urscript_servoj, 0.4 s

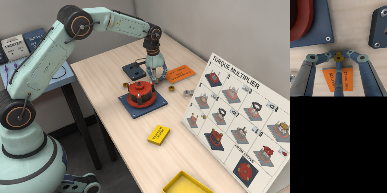R joints -9 39 75 -2 56 -42, 574 95 17, 1 -1 -100, 60 80 0, 21, tips 0 -19 146, 17 9 147, -15 10 145. Torso joints 228. Base. Camera 125 -910 791, 27 74 -62, 89 -44 -14
servoj([-0.1628, 0.6852, 1.3056, -0.0417, 0.9778, -0.7389])
rq_move(217)
set_thumb([0.000, -0.019, 0.146])
set_index([0.017, 0.009, 0.147])
set_middle([-0.015, 0.010, 0.145])
set_torso([0.228])
set_base([0.000, 0.000, 0.0000])

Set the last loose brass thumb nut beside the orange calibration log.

servoj([-0.1621, 0.6829, 1.3082, -0.0410, 0.9751, -0.7422])
rq_move(199)
set_thumb([0.000, -0.024, 0.145])
set_index([0.020, 0.011, 0.147])
set_middle([-0.019, 0.012, 0.145])
set_base([0.000, 0.000, -0.0001])
